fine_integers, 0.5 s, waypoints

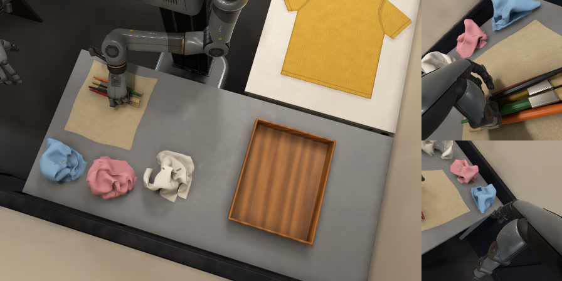R 407 -409 201, 0 0 -100, 91 42 0, 96, tips 17 -13 122, 29 106 123, 6 107 125, -18 107 121. L 361 -108 24, 1 0 -100, -98 -21 -1, 14, tips 18 -24 107, 26 -65 109, 6 -44 75, -13 -40 67. Base. Camera 647 347 1165, -19 -6 -98, -30 95 0
40697,-40914,20131,-16850,-26450,2,9600,1685,-1270,12194,2906,10597,12349,560,10699,12461,-1797,10678,12108,36089,-10796,2373,-24404,19749,-92,1359,1762,-2442,10748,2562,-6529,10916,560,-4373,7476,-1308,-3993,6650,0,0,0

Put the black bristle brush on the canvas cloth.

40696,-40871,20162,-16850,-26450,4,9600,1682,-1267,12195,2905,10594,12350,560,10697,12462,-1797,10676,12109,35929,-10642,3552,-24399,19745,-99,1291,1699,-2556,10745,2587,-6535,10913,560,-4375,7489,-1325,-3992,6662,4,1,-2
